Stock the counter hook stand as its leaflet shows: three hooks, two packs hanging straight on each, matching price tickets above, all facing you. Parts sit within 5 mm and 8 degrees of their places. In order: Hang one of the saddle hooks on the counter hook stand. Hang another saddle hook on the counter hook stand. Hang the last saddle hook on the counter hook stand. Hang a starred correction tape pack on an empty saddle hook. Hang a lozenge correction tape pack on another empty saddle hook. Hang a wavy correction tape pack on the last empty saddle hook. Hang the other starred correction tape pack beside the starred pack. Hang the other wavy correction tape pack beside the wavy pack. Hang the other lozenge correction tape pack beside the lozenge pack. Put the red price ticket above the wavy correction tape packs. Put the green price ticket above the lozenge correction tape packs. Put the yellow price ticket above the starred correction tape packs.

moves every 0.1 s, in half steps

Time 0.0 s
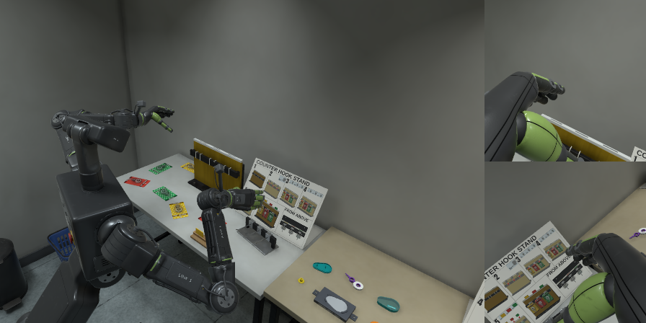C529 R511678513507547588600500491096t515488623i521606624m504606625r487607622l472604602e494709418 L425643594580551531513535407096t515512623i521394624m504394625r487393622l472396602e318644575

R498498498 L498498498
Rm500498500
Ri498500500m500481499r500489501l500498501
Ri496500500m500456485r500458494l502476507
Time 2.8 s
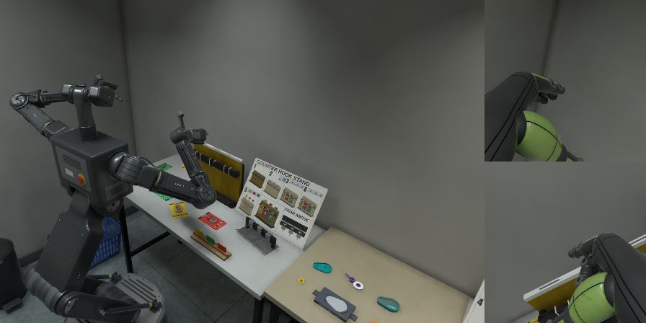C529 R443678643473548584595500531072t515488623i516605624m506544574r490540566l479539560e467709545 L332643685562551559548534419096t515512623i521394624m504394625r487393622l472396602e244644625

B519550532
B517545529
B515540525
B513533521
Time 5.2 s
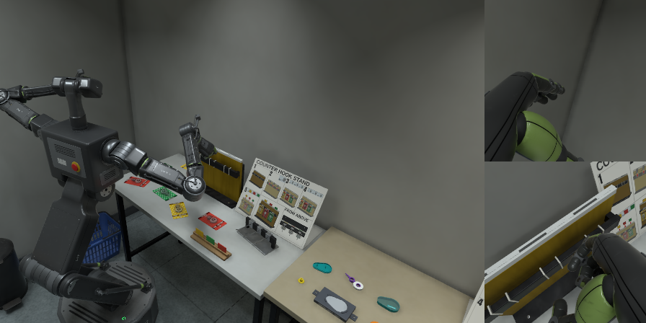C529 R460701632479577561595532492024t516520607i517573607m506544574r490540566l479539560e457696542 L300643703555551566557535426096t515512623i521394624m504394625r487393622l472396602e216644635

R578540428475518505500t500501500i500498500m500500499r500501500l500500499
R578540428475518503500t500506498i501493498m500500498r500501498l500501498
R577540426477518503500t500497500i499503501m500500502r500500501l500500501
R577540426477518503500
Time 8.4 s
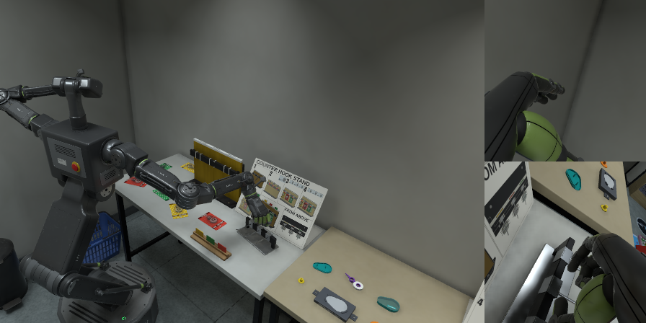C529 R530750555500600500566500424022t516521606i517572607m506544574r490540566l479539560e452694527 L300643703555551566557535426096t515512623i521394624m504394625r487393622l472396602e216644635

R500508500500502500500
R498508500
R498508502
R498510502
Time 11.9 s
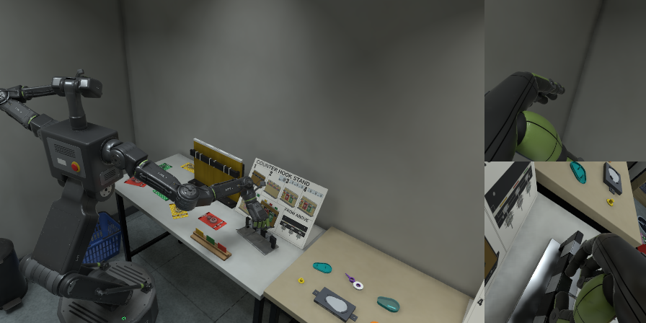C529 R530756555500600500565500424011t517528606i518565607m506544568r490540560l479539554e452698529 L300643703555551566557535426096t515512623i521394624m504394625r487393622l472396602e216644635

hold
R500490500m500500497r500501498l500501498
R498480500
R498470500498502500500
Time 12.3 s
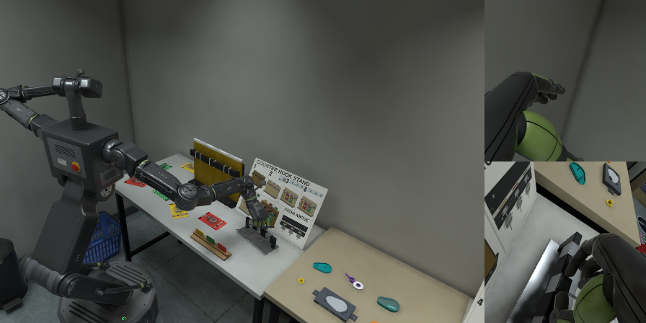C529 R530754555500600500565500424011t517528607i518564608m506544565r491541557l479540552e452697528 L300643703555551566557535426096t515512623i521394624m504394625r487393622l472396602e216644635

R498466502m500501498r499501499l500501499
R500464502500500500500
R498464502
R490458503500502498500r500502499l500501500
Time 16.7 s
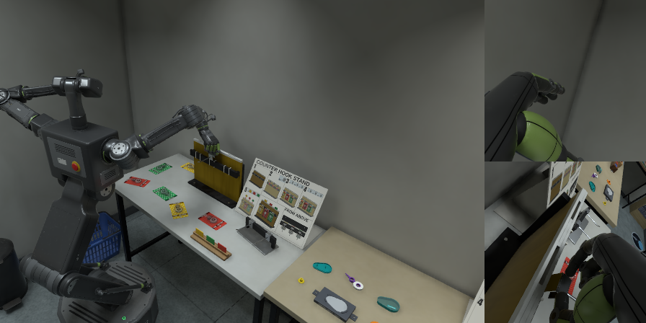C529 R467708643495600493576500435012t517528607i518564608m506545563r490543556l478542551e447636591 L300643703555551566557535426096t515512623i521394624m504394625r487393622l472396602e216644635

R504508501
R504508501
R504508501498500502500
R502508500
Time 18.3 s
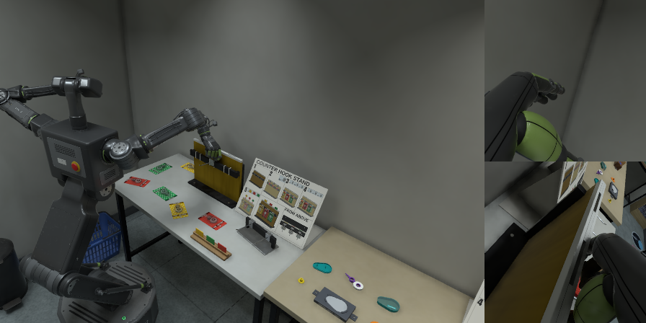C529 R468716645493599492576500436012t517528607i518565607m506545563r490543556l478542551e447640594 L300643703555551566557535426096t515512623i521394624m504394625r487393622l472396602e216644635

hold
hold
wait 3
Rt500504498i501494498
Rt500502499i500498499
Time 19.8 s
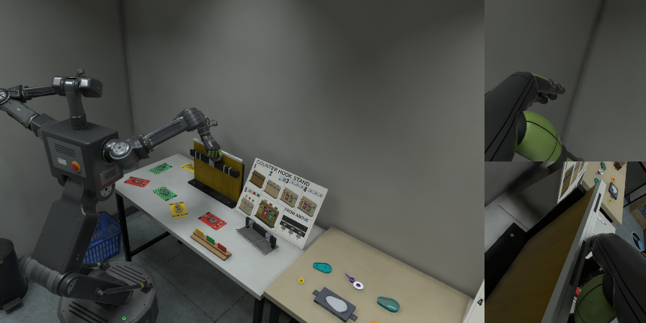C529 R468716645493599492576500436022t516522606i516574608m506544569r490541561l478540556e447640594 L300643703555551566557535426096t515512623i521394624m504394625r487393622l472396602e216644635

R497466495r500500502l500500502
R493454491i500498500r500500502
R490452486m500500501r500500502
R493468489r500500502l501500501
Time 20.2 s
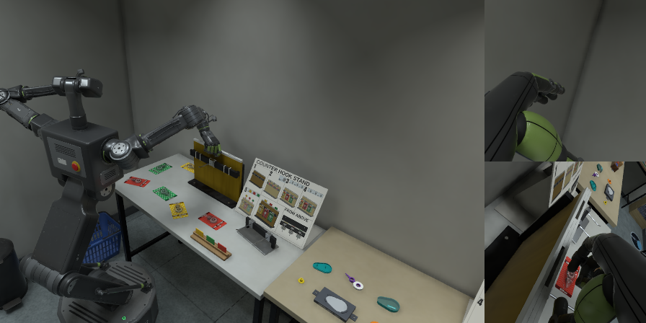C529 R467708643493599492576500435021t516522606i517572608m506544574r490540563l478540558e447636591 L300643703555551566557535426096t515512623i521394624m504394625r487393622l472396602e216644635

R499488496r500500502
Rr500500502
Rl500499501
R499496496t500499500i500501500r500500501
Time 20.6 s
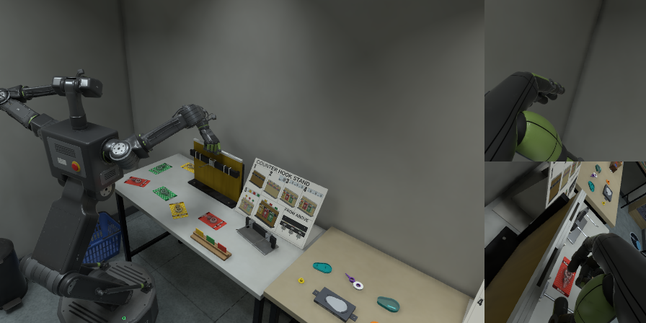C529 R467706643493599492576500436021t516522606i517572608m506544574r490540565l479540559e447635591 L300643704555551566557534426096t515512623i521394624m504394625r487393622l472396602e216644635

R498486484499502496500
R500474468495504491500
R518480446495506489500
R541498423498508488500
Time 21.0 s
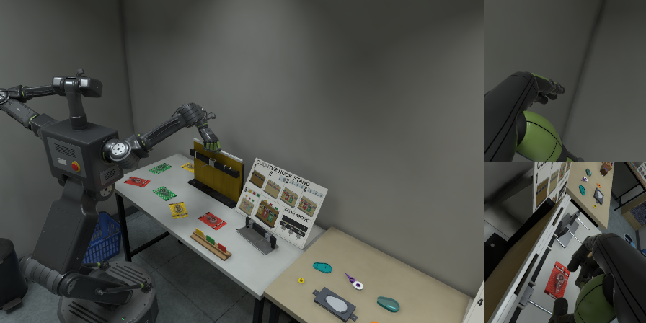C529 R468703636498599490574495434022t516521606i517573608m506544574r490540566l478539560e448632586 L300643703555551566557534426096t515512623i521394624m504394625r487393622l472396602e216644635

R557516411497508490500
R563524410499508492500
R565530410499506494500
R563532412499506496500e519514432
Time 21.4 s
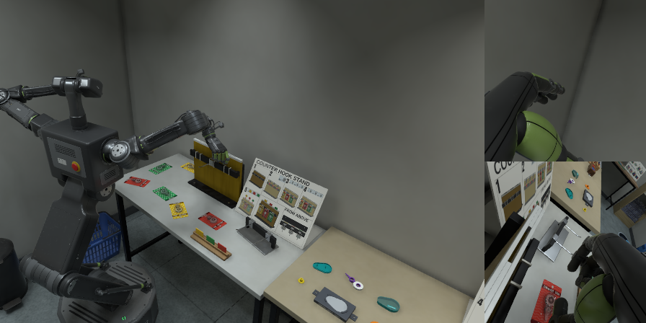C529 R482708616504599489570489430022t516521606i517573608m506544574r490540566l478539560e454635570 L300643703555551566557535426096t515512623i521394624m504394625r487393622l472396602e216644635

R562532414501506496500e515516431
R564532414
R565532412501502496500
R567532412503504496500
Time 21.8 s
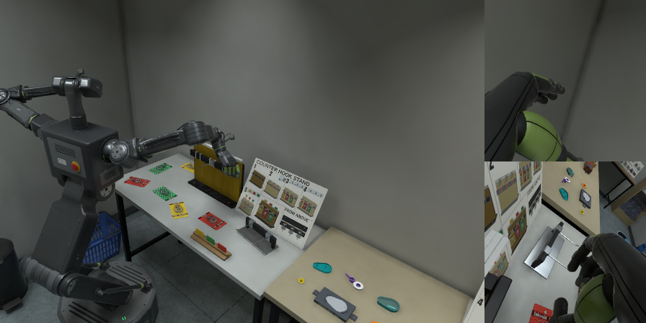C529 R496716597506599489568488427022t516521606i517573608m506544574r490540566l478539560e458641554 L300643703555551566557535426096t515512623i521394624m504394625r487393622l472396602e216644635

R568534414
R568534416502502498500
R568532416502504498500
R568532416502504498500
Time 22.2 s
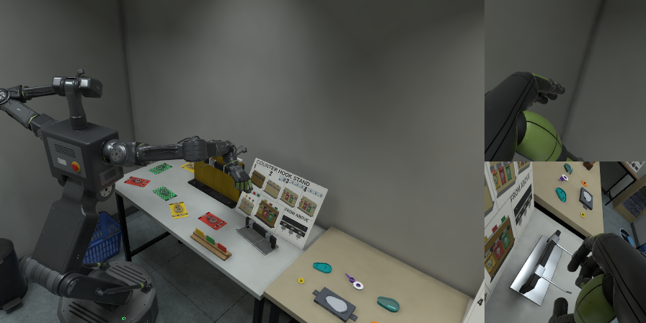C529 R511724578505599491566490425022t516521606i517573608m506544574r490540566l478539560e459651538 L300643703555551566557535426096t515512623i521394624m504394625r487393622l472396602e216644635

R570532417502502498500
R572534419502502498500e495542465
R571536421504502499500e497532479
R573536421504502501500e497562475
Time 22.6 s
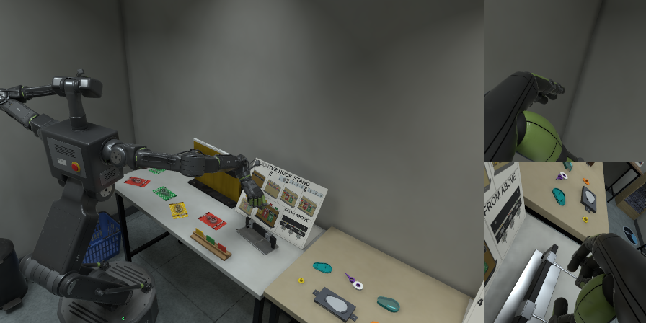C529 R527733560505600494565492424022t516521606i517573608m506544574r490540566l478539560e458662530 L300643703555551566557535426096t515512623i521394624m504394625r487393622l472396602e216644635

R573536425506500501500e491608477
R566542428506502501500
R547546450506502503500
R528544472504500503500
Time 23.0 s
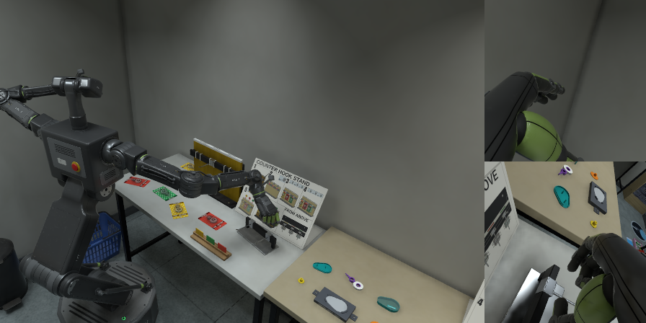C529 R540743546501600498565498424022t516521606i517573608m506544574r490540566l478539560e456683529 L300642703555551566557535426096t515512623i521394624m504394625r487393622l472396602e216644635

R514526486502500500500
hold
R500496498
hold
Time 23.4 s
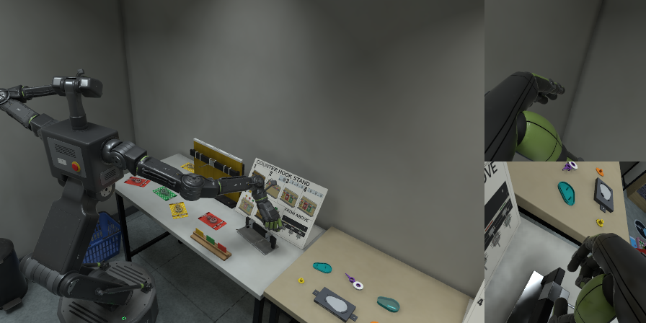C529 R542747544500600499565499424022t516521606i517573608m506544574r490540566l478539560e456686531 L300643703555551566557535426096t515512623i521394624m504394625r487393622l472396602e216644635

hold
hold
hold
hold
R496494501
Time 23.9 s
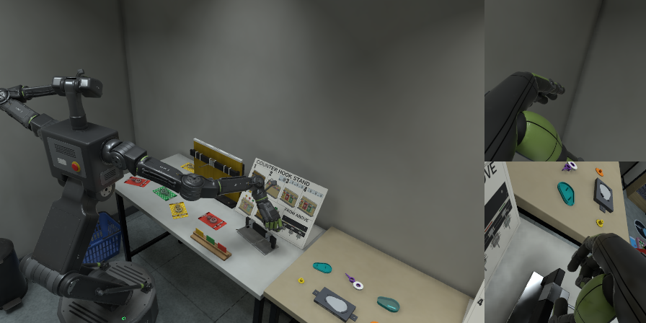C529 R542747544501600499565499424022t516521606i517573608m506544574r490540566l478539560e456687531 L300643703555551566557535426096t515512623i521394624m504394625r487393622l472396602e216643635

hold
hold
hold
R498498502
R496504501
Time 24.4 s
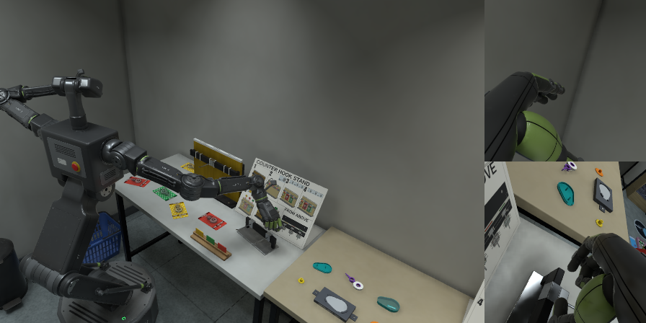C529 R542747544501600499565499424022t516521606i517573608m506544574r490540566l478539560e456686530 L300643703555551566557535426096t515512623i521394624m504394625r487393622l472396602e216643635

R494508501502502502500
R494508501
R494506499
R494506499
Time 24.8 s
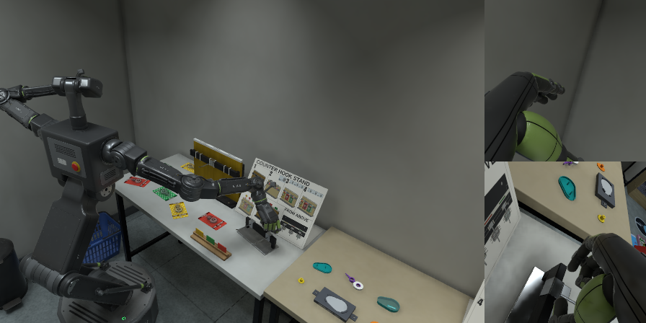C529 R540750544499600500564500423022t516521606i517573608m506544574r490540566l478539560e456687530 L300643703555551566557535426096t515512623i521394624m504394625r487393622l472396602e216643635

R496506501
R494508501500502500500
R494508501
R496508501
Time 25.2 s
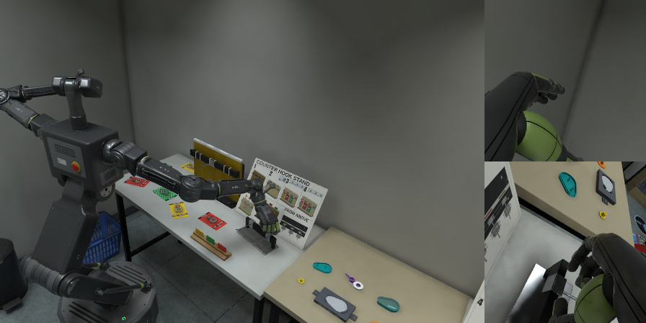C529 R540752544499600500563500423022t516521606i517573608m506544574r490540566l478539560e456688530 L300643703555551566557535426096t515512623i521394624m504394625r487393622l472396602e216643635

R498508500
R498508500
R498508502
R498508502
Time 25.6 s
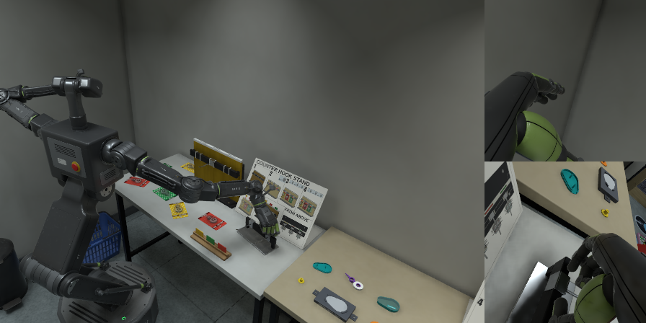C529 R540754544499600500563500423022t516521606i517573608m506544574r490540566l478539560e455690531 L300642703555551566557535426096t515512623i521394624m504394625r487393622l472396602e216643635

R500508502
R500508500
R498508500
R496508499
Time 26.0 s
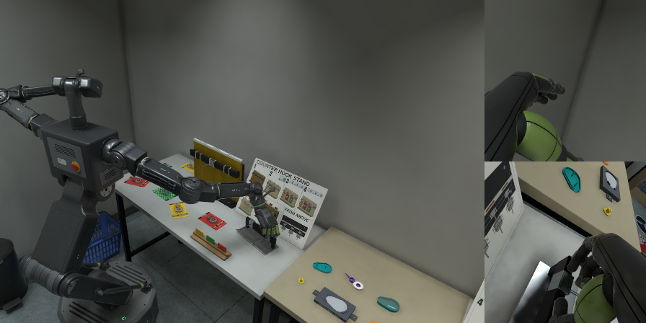C529 R540756544500600500563500423022t516521606i517573607m506544574r490540566l478539560e455691532 L300643703555551566557535426096t515512623i521394624m504394625r487393622l472396602e216643635

R498496500
hold
hold
hold
R498498502
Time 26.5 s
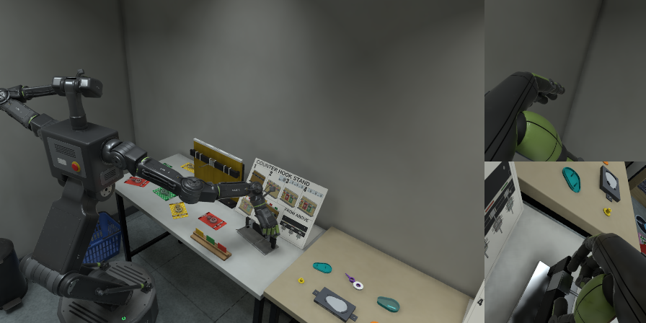C529 R540756544500600500563500423022t516521606i517573607m506544574r490540566l478539560e455691532 L300643703555551566557535426096t515512623i521394624m504394625r487393622l472396602e216643635

hold
Rt501505500i501495500
hold
hold
Rt500502500i500495500
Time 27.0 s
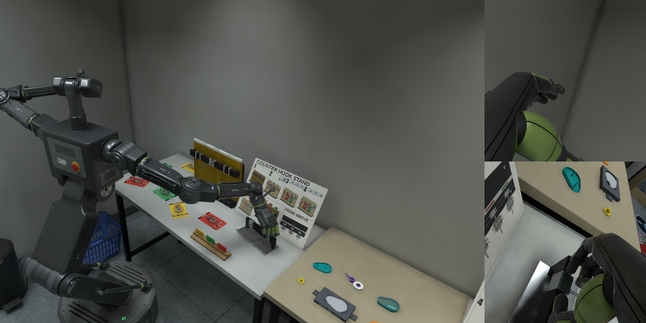C529 R540756544500600500563500423016t517525606i518568607m506544574r490540566l478539560e455691532 L300643703555551566557535426096t515512623i521394624m504394625r487393622l472396602e216643635

Rt500501500
Rt500502500i500496501
Rt500503500i500495501
Rt500504500
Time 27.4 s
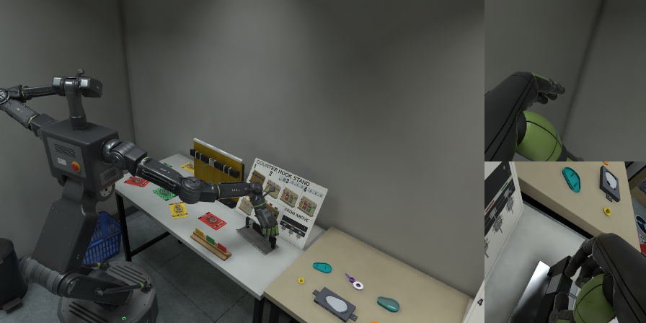C529 R540756544500600500563500423012t517527607i517564608m506543574r490540566l478539560e455691532 L300643703555551566557535426096t515512623i521394624m504394625r487393622l472396602e216643635

Rt500500499i500499500
R496502501t500502498i501497498r500500499l500500499
Rt500504498i501495497m500500497r500500497l501500497
R498504500t500506498i501494497
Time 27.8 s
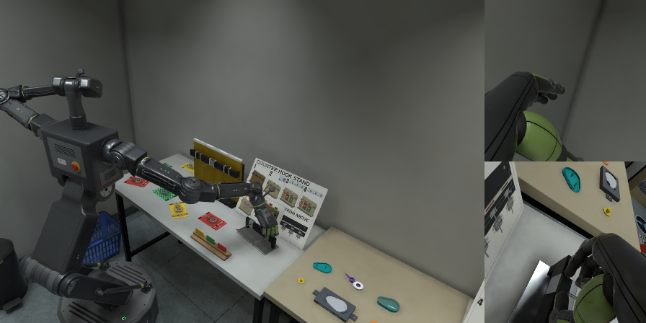C529 R540756544500600500563500423011t517528606i518564608m506544573r490540565l478539559e455691532 L300643703555551566557535426096t515512623i521394624m504394625r487393622l472396602e216643635

Rm500500497r500500497
R498506500m500500497r500500497l501501497
Rm500500497
Rm500500497r500500497
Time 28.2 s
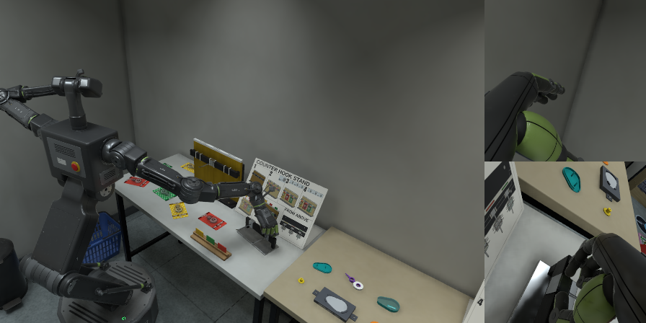C529 R540756544500600500563500423011t517528607i518564608m506544569r490540561l479540555e455691532 L300643703555551566557535426096t515512623i521394624m504394625r487393622l472396602e216643635

Rm500500497r500500497l500500498
hold
Rm500500497r500501497l500500498
hold
hold
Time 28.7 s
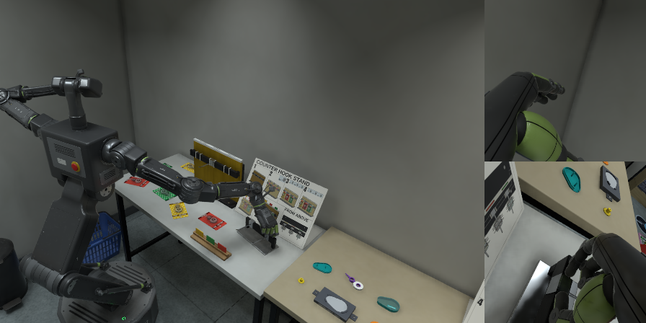C529 R540756544500600500563500423011t517528607i518564608m506544565r491541557l479540552e455691532 L300643703555551566557535426096t515512623i521394624m504394625r487393622l472396602e216643635

R500488500m500501498r499501499l500501499
R498478500
R498470500
R498466502r500502499l500501499
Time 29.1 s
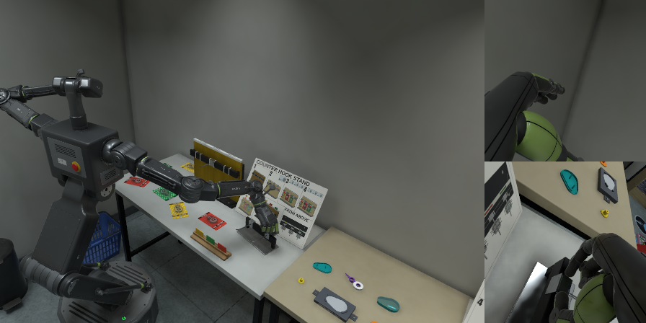C529 R540753544499600500563500423012t517528607i518564608m506545563r490542556l479541551e456689530 L300642703555551566557535426096t515512623i521394624m504394625r487393622l472396602e216643635

R498464502
R498464502
R495458505498502502500
R488450514
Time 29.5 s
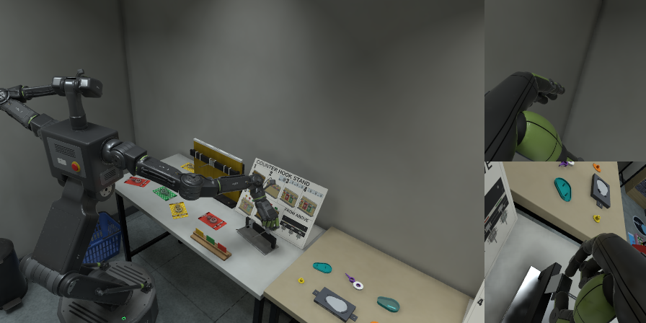C529 R539745545499600499563500422012t517528607i518564608m506545563r490543556l478542551e456684529 L300642703555551566557535426096t515512623i521394624m504394625r487393622l472396602e216643635

R469438532496502501500
R453430550496502501500
R442430567e505466497
R438436572498500502500e502480502
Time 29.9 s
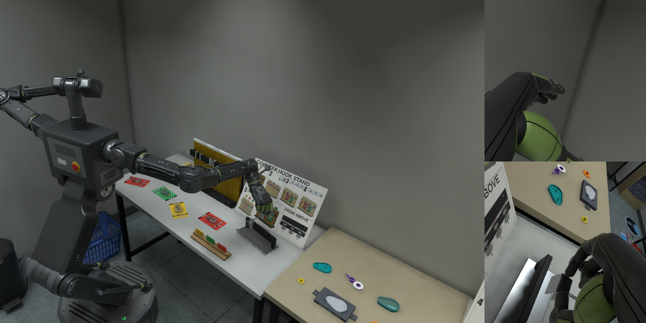C529 R531731555499600497562498421012t517528607i518564608m506545563r490543556l478542551e457675527 L300643703555551566557535426096t515512623i521394624m504394625r487393622l472396602e216644635

R440448567e503500508
R449456562
R454466558500498502500
R463470549
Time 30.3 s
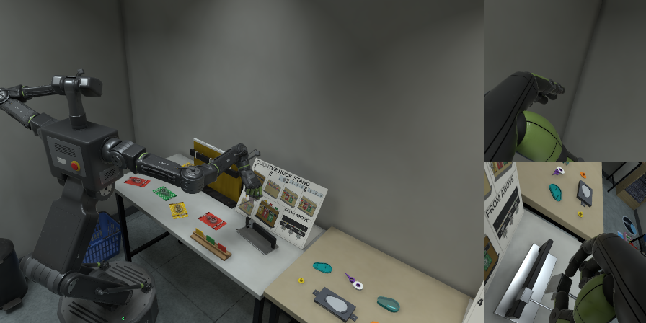C529 R519721569499600496563498422012t517528607i518564608m506545563r490543556l478542551e457678530 L300643703555551566557535426096t515512623i521394624m504394625r487393622l472396602e216643635

R468476542500498500500
R471480538500498500500e507514523
R473480539e508490517
R475480535e508472513
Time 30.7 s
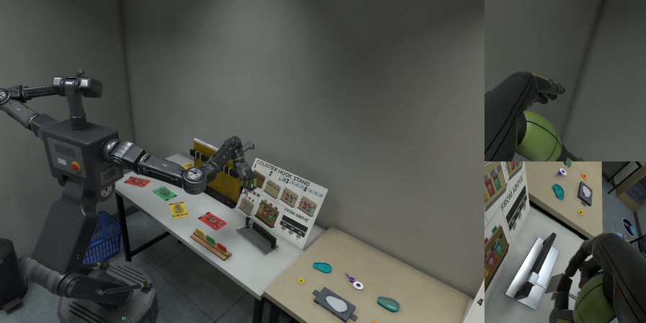C529 R513717578499600496564498423012t517528607i518564608m506545563r490543556l478542551e459680535 L300643703555551566557535426096t515512623i521394624m504394625r487393622l472396602e216644635

R478482529500498500500e509464511
R480488528e507468509
R480488526502498502500e507474511
R480486526e507474511
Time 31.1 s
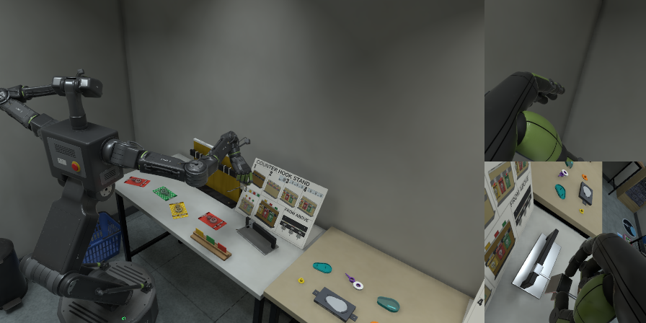C529 R509714585499600496565498424012t517528607i518564608m506545563r490543556l478542551e460674537 L300643703555551566557535426096t515512623i521394624m504394625r487393622l472396602e216643635

R480488528e504474515 Le500500500
R478486531500498500500e505472519 Le500500498
R474482539e505470523 Le500500498
R472480545502498500500e504468531
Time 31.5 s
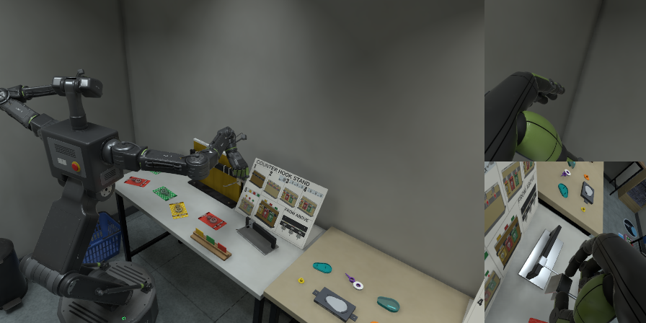C529 R504711592499600496565498424012t517528607i518564608m506545563r490543556l478542551e461667542 L300643703555551566557535426096t515512623i521394624m504394625r487393622l472396602e216643635

R469480546502496500500e504466533
R466478554e503464539
R456470573500494500500e502458559
R450468588502492500500e499458568
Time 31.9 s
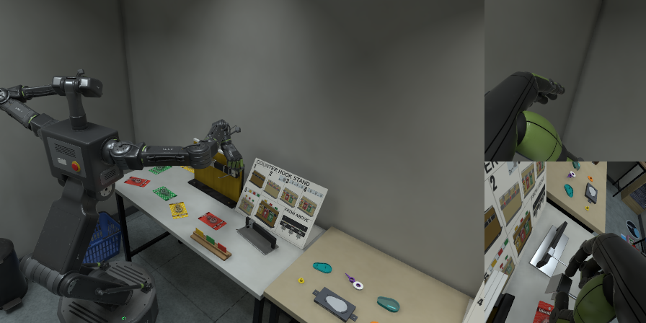C529 R496706605499600497568498427012t517528607i518564608m506545563r490543556l478542551e462659551 L300643703555551566557535426096t515512623i521394624m504394625r487393622l472396602e216643635

R449474592504492501500e496462574
R455488581504490499500e492462561
R468506558506490499500e492474541
R481514534506492499500
